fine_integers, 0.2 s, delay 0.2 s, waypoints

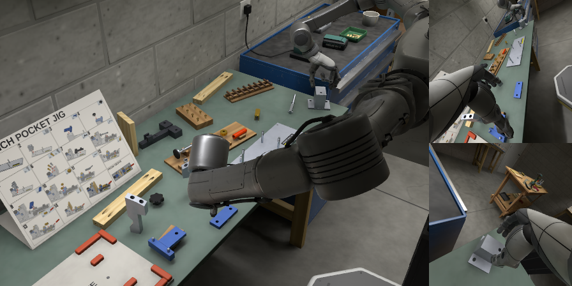R 461 -442 947, 0 0 -100, -90 -44 0, 53, tips 13 16 134, 25 85 135, 6 85 135, -11 43 72. L 399 423 1057, 0 0 -100, -57 82 0, 104, tips 9 10 133, 25 -112 135, 6 -113 135, -11 -113 131. Base. Camera -49 1101 1806, 45 -67 -59, -83 -55 0
46144,-44162,94681,-26616,16627,2,5286,1293,1620,13414,2538,8518,13535,641,8534,13534,-1091,4345,7180,39934,42262,105736,-9430,29943,-31,10370,877,992,13309,2488,-11246,13485,647,-11257,13531,-1136,-11321,13130,0,0,0

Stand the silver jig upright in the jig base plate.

46205,-44066,93586,-26635,16623,-40,5312,1256,1603,13427,2539,8500,13533,644,8616,13534,-1041,4336,7220,39941,42259,105729,-9431,29943,-30,10370,877,992,13309,2492,-11246,13485,647,-11257,13531,-1140,-11321,13130,-25,-23,-2
